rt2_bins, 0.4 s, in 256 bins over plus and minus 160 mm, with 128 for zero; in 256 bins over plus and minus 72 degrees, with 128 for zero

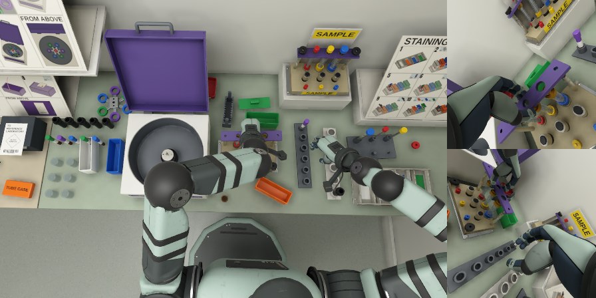R 443 -200 177, 1 1 -100, 90 44 1, 32, tips 13 17 104, 20 61 105, 5 61 105, -8 34 55. L 502 2 146, 0 1 -100, -100 -3 0, 27, tips 13 -19 104, 19 -58 105, 6 -58 105, -8 -36 46. Base. Camera 228 81 1036, 25 1 -97, 4 -100 0

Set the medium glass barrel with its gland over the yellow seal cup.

0 128 128 128 128 128 128 155 128 128 128 128 128 128 128 128 128 128 128 128 128 128 125 128 128 128 216 128 128 128 128 128 128 128 128 128 128 128 128 128 128 128
